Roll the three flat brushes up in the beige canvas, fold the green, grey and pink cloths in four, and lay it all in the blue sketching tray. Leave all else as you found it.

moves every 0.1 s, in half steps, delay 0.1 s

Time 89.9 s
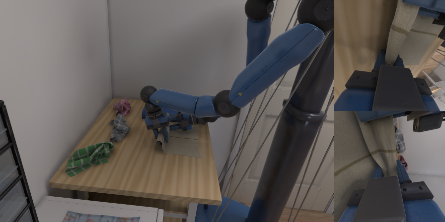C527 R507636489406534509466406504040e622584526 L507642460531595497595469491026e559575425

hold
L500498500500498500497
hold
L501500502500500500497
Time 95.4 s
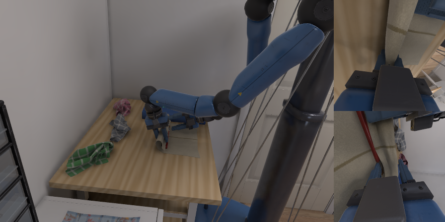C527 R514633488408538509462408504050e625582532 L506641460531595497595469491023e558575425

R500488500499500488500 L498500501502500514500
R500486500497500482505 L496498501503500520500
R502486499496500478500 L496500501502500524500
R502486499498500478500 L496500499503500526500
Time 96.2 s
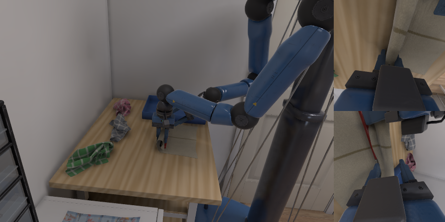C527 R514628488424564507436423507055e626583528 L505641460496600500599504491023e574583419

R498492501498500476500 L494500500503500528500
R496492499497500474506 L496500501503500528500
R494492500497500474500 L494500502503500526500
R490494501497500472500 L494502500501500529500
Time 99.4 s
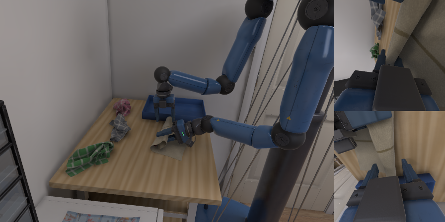C527 R509631489513599498402513517067e578585506 L500637461409541508541591496023e604588399

R508522498501506502500
R504522499
R502522499
R502520499
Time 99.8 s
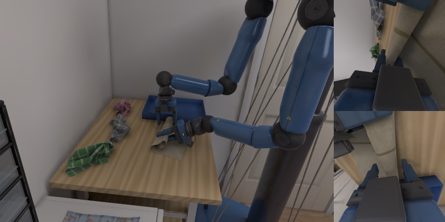C527 R510636488512599497403512520067e581586507 L500638461409541508541591496023e604588399

R502520499501498502500
R502520499
R502518499
R502514499
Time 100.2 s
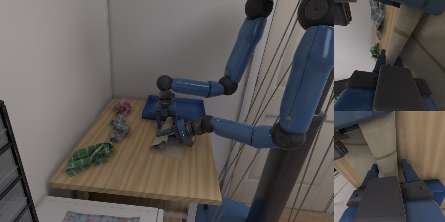C527 R511641488511599498403511519067e582586507 L500637461409541508541591496023e604588399

R500512500
R500508500
hold
hold
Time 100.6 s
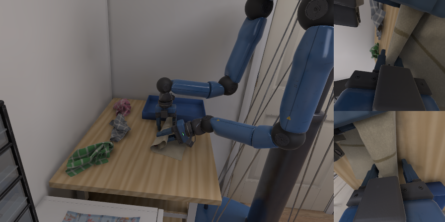C527 R511643488511599498403511519067e582586507 L500638461409541508541591496023e604588399

hold
R500498500500500500497
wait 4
R500500500500500500497
hold
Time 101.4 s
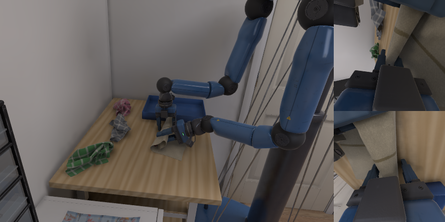C527 R511643488511599498403511519064e582586507 L500638461409541508541591496023e604588399

R500500500500500500497
hold
R502500499501500502497
hold
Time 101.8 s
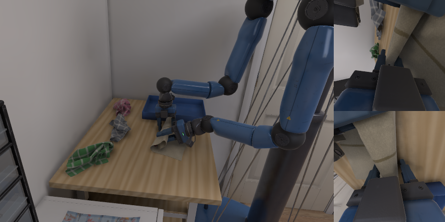C527 R511643488511599498403511519058e582586507 L500638461409541508541591496023e604588399

R500500500500500500497
hold
R500498500500502500497
hold
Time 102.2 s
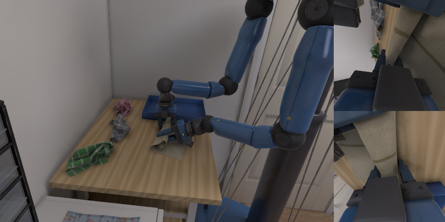C527 R511643488510599498402511519052e583586507 L500637461409541508541591496023e604588399

R500500500500500500497
hold
R500500500500500500497
hold
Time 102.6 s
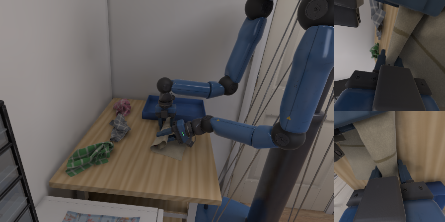C527 R511643488510599498403511520046e583586507 L500638461409541508541591496023e604588399

R500498500500500500497
hold
R500500500500500500497
hold
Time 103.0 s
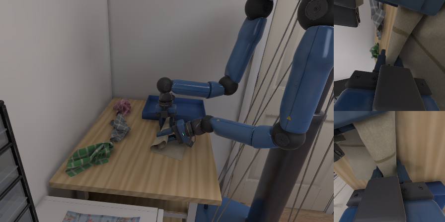C527 R511643488510599498403511520041e583586507 L500638461409541508541591496023e604588399

R502500499500500500497
hold
R500500500500500500497
hold
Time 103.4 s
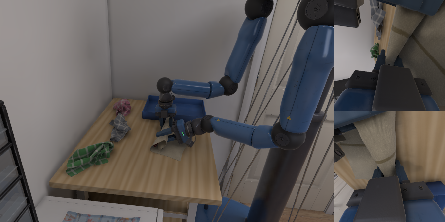C527 R511643488510599498403511520035e583586507 L500637461409541508541591496023e604588399

R500498500500500500497
hold
R500498500500500500497
hold
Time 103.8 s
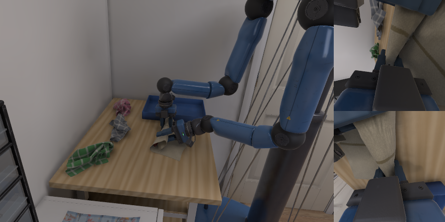C527 R511643488510599498403511520029e583586507 L500637461409541508541591496023e604588399

R500500500500500500497
hold
R500500500500500500497
hold
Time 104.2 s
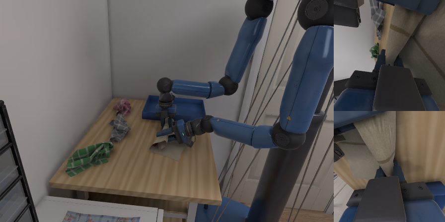C527 R511643488510599498403511520025e583586507 L500637461409541508541591496024e604588399

R500498500500500500497
hold
R500500500500500500497
R500500500500500500497
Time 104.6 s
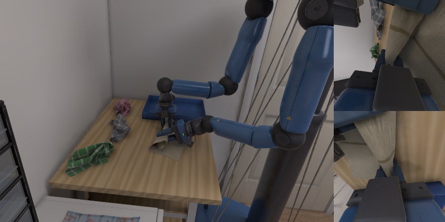C527 R511643488510599498403511520024e583586507 L500637461409541508541591496024e604588399

hold
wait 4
L500500500500500500512
hold
hold
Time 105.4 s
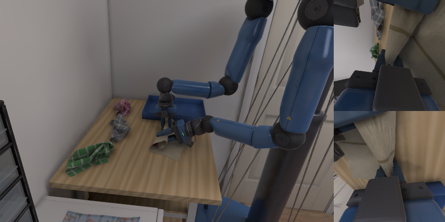C527 R511643488510599498403511520024e583586507 L500638461409541508541591496024e604588399

R502500499500500500497
R502500499500500500497
hold
R500500500500500500497
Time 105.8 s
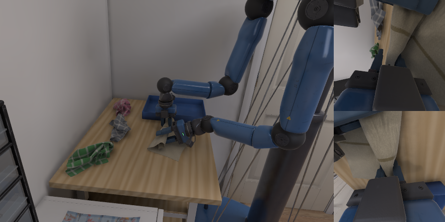C527 R511643488510599498403510520023e583586507 L500638461409541508541591496036e604588399

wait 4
L508498500
L518496497
R500500500500500500497 L524496498
L528494497
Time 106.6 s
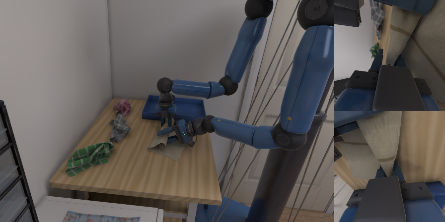C527 R511643488510599498403510520023e583586507 L502637460409541508541591496036e605588398

L530492496
L530492496
L529492499
L526490497
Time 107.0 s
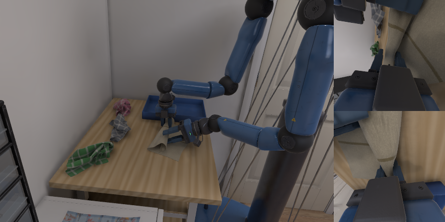C527 R511643488510599498403510520023e583586507 L508636460409541508541591496036e607587394

L518488499
L512490499500500500504
L506488498499500496500
L502486499499500490508
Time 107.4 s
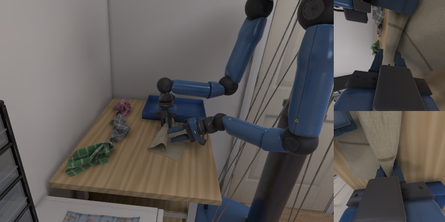C527 R511643488510599498403510520023e583586507 L513633460409541508541591496036e608587391

L502482499497502482500
L502482499498502476505
L504482499497502472500
L504482499496502470504
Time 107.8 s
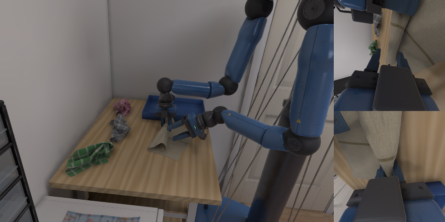C527 R511643488510599498403510520023e583586507 L513630459415552508552585494048e609587390

L504486501496504470500
L504488501496504470500
L502490499497502472500
L498492501495502474505
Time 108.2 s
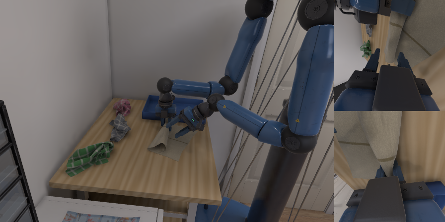C527 R511643488510599498403510520023e583586507 L514627459430570509570571491052e608587394

L494492502495502474500
L492492502497502474503
L488494501495500474500
L486494502495500474503
